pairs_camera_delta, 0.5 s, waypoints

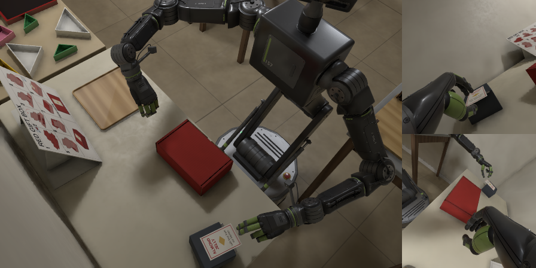R -191 -102 1246, -7 49 87, 63 70 -34, 13, tips 16 35 121, 21 60 123, 4 65 124, -12 70 122, -28 72 109. L 140 305 1079, -76 47 45, 57 14 81, 28, tips 15 -26 125, 23 -68 126, 6 -68 125, -10 -40 66, -22 -39 60. Base. Camera 1171, 5 -52 -85

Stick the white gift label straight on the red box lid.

R: position x=+0 y=+0 z=+0 rotation rx=+0.1 ry=+0.0 rz=+0.1 grip=+17 thumb thumb_x=-1 thumb_y=-10 thumb_z=+3 index index_x=+1 index_y=+9 index_z=+2 middle middle_x=-1 middle_y=+4 middle_z=+2 little little_x=+0 little_y=+0 little_z=+0 | L: position x=-13 y=+9 z=+5 rotation rx=+0.0 ry=+0.0 rz=+0.0 grip=+1 thumb thumb_x=+0 thumb_y=+0 thumb_z=+0 index index_x=+0 index_y=+1 index_z=+0 middle middle_x=+0 middle_y=+0 middle_z=+0 ring ring_x=+0 ring_y=+0 ring_z=+0 little little_x=+0 little_y=+0 little_z=+0 | base forward=+0 left=+0 turn_left=+0.0
